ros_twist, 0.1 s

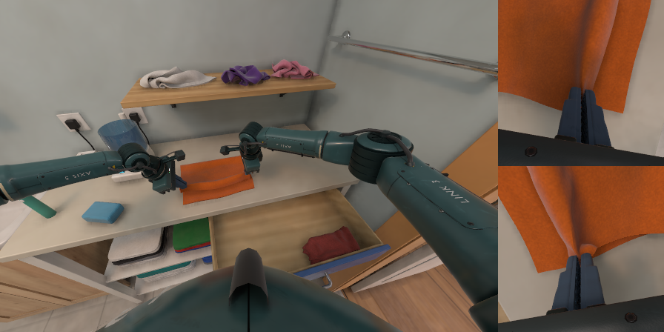R 586 6 937, 26 7 -96, 93 25 27, 3. L 513 243 937, 33 -26 -91, -93 -24 -27, 3. Base. Head 0 43. Camera 112 0 1404, 73 0 -68, 0 -100 0

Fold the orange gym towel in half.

right_twist: {linear: {x: -0.004, y: -0.005, z: 0.001}, angular: {x: 0.02, y: 0.02, z: 0.00}}
right_gripper: {position: 0.004}
left_twist: {linear: {x: -0.001, y: -0.004, z: -0.011}, angular: {x: -0.06, y: 0.03, z: -0.01}}
left_gripper: {position: 0.004}
cmd_vel: {linear: {x: 0.000, y: 0.000}, angular: {z: 0.00}}
head: {pan: 0.00, tilt: 0.00}
